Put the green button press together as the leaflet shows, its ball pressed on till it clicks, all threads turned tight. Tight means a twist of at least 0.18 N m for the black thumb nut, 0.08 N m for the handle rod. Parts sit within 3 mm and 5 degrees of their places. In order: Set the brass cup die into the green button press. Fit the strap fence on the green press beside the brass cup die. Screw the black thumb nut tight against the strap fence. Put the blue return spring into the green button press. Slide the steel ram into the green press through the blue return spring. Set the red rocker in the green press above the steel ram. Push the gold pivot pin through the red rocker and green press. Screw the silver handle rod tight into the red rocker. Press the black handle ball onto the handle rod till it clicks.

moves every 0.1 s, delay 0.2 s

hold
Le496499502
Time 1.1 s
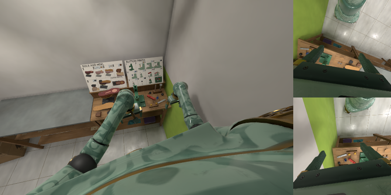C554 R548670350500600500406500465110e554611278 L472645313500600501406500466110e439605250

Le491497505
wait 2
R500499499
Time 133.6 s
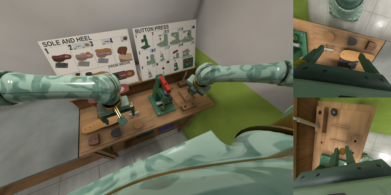C554 R562616347502597526566518427020e617540294 L465608297500600500406500466110e397537276

R464470517483505533500
R465470517483505533500
R466471515484505532500e489500515
R467474512485504530500
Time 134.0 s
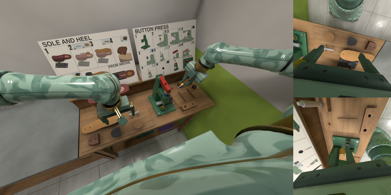C554 R547605354458591505550527418020e615540297 L465608297500600501406500466110e397537276

R471481506489504523500
R476490499492503516500
R486496497496501508500
R495498498498500503500
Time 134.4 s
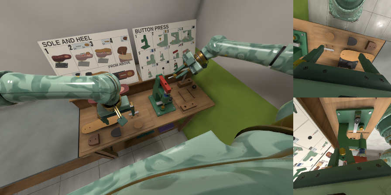C554 R535596357428569493535527410020e611541302 L465608297500600500406500466110e397537276

hold
hold
hold
hold
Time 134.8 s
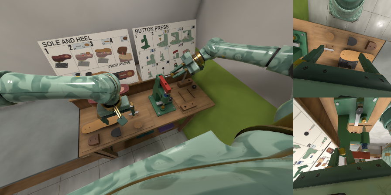C554 R532595357425565491533526409020e611541302 L465608297500600500406500466110e397537276

hold
R500500499
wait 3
R499499499500500501500
R497499499500500502500
R496499498
R495499498
R494500497
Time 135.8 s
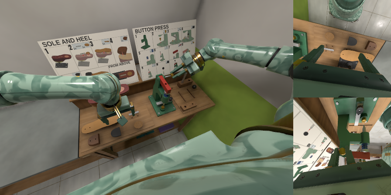C554 R532595357424564491533526409020e611542302 L465608297500600500406500466110e397537276

R494500497
R495499497
R495499498
R495499498
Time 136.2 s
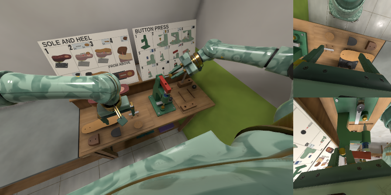C554 R529595356424564491533526409020e611542303 L465608297500600500406500466110e397537276

R495499497
R495500497
R495500498
R494499498
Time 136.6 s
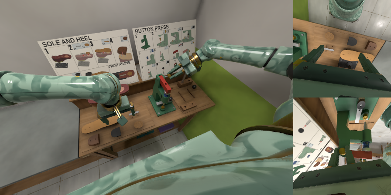C554 R527595355424564491533526409020e610542303 L465608297500600500406500466110e397537276

R494499497
R494499497
R495499498
R495500498
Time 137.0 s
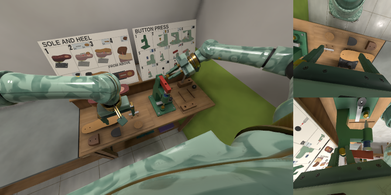C554 R525595354424564491533526409020e610542304 L465608297500600500406500466110e397537276

R495500498
R495500497
R495499497
R496499498
